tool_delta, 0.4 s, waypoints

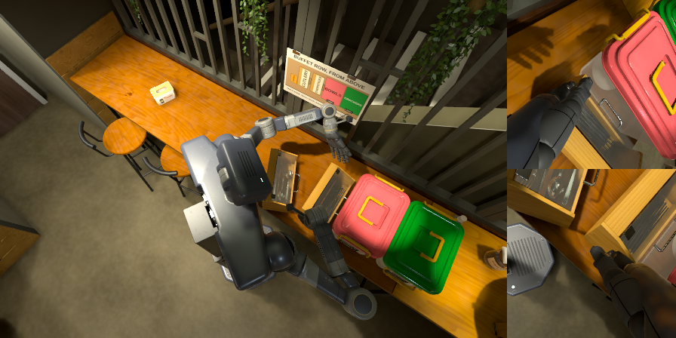R 158 1169 220, -29 80 -52, 40 59 70, 30, tips 55 104 74, 27 143 97, 4 154 102, -18 145 97, -40 123 85. L 341 1133 562, -24 30 -92, -69 -72 -5, 29, tips 55 -104 74, 27 -143 97, 5 -153 103, -18 -145 98, -40 -123 85. Base. Camera 1391, -4 91 42, 100 4 0

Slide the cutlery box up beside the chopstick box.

R543488501499467456499t500500500i500500500m499502497r499500500 L385605485514514483499t500500501i500501500m500500500r500500500l500500500 B500500500
